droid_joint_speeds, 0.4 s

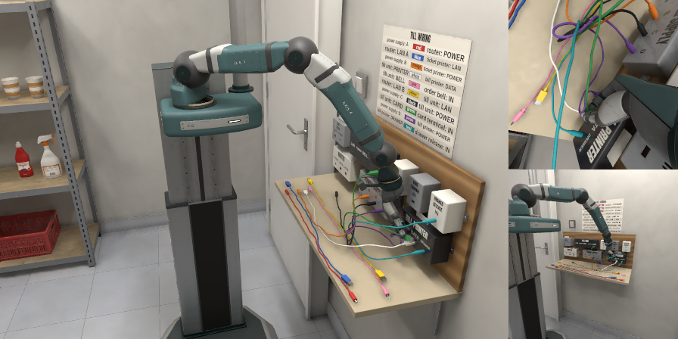R joints -56 75 69 17 -111, 457 519 985, 73 7 -68, -66 35 -66, 0, tips 15 37 125, 16 59 127, 6 44 75. Torso joints 936. Base. Camera 1355 -109 1664, -89 20 -41, 23 97 -3

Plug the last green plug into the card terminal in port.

[0.00, 0.00, 0.00, 0.00, 0.00, 1.00, 0.001, 0.009, -0.005, 0.000, -0.007, -0.005, 0.001, 0.000, -0.006, 0.000, 0.000, 0.000, 0.000]
